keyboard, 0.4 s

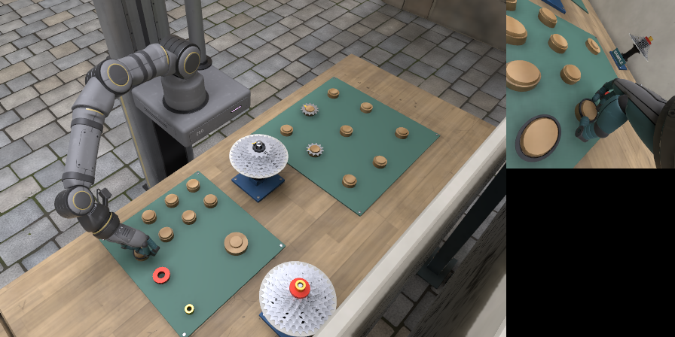R -270 879 468, 0 100 0, 96 0 -27, 21, tips 14 17 90, 13 65 91, 5 36 63. Base. Camera 892, 1 77 64, 100 -1 0

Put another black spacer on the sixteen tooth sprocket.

> x1 thumb 0 -2 -1 index 0 -1 0 middle 0 0 -3
